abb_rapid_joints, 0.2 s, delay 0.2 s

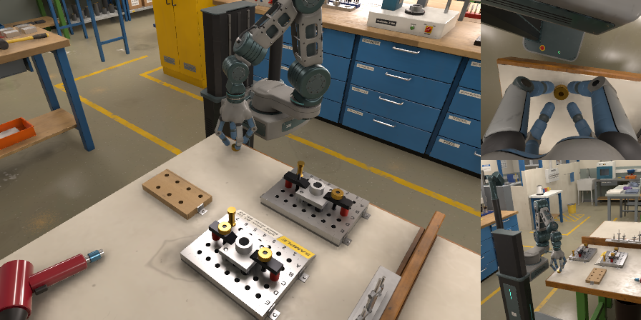R joints 1 117 3 140 0 38 -86, 107 -224 40, 0 0 -100, 85 -53 -1, 41, tips 0 -30 157, 30 0 157, 0 30 157, -30 0 157. Torso joints 582. Base. Camera 838 -917 703, -57 56 -60, 70 72 0
MoveAbsJ [1.0,116.8,2.6,139.5,0.5,38.0,-86.4], vmax, fine, tool0;
g_MoveTo 41.4;
Set_thumb [0.0,-30.1,157.3];
Set_index [30.0,0.0,157.1];
Set_middle [0.0,30.3,157.5];
Set_ring [-30.0,0.0,157.5];
Set_torso [581.6];
Set_base [0.0,0.0,0.0];

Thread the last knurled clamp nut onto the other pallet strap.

MoveAbsJ [1.4,116.6,6.2,140.6,-0.1,33.1,-86.2], vmax, fine, tool0;
g_MoveTo 42.2;
Set_thumb [0.0,-29.7,157.3];
Set_index [30.4,0.0,157.1];
Set_middle [0.0,29.9,157.4];
Set_ring [-29.8,0.0,157.5];
Set_base [-0.1,0.0,0.0];
